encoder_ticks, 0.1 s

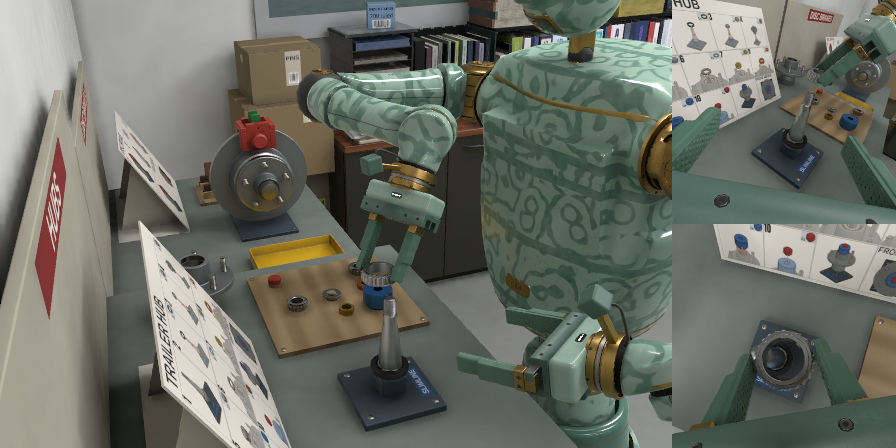R joints 101 17 -90 120 93 -102 -65, 440 24 197, 51 21 -84, 38 -93 0, 53. L joints 1 42 18 120 -90 80 -77, 417 253 203, 40 -90 -18, -92 -40 0, 110. Torso joints 332. Base. Camera 862 765 664, -39 -82 -42, -90 44 -4
3199,2244,1025,3417,3101,890,1303,53,2063,2528,2254,3410,1025,2955,1174,110,332,0,0,2048

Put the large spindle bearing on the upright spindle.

3192,2190,1023,3370,3087,899,1297,48,2063,2528,2254,3412,1025,2955,1175,110,332,0,0,2048
